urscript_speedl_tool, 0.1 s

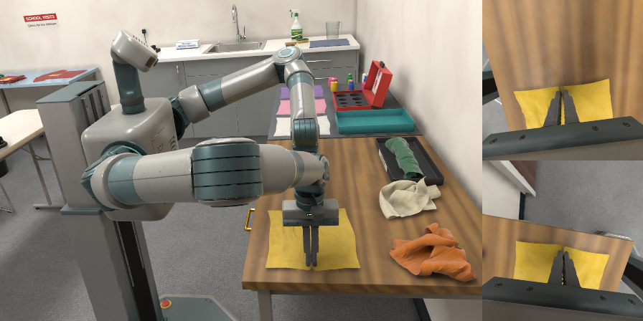R 118 664 804, 1 100 0, -99 1 10, 3. L 140 664 1027, 0 100 0, 100 0 -10, 7. Base. Camera 1497, -4 42 91, 100 9 0

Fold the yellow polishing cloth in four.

speedl(in_tool([0.000, 0.000, 0.000, 0.00, 0.00, 0.00]), a=5) # right
rq_move(244) # right
speedl(in_tool([0.000, 0.000, 0.000, 0.00, 0.00, 0.00]), a=5) # left
rq_move(251) # left
set_base([0.000, 0.000, 0.00])
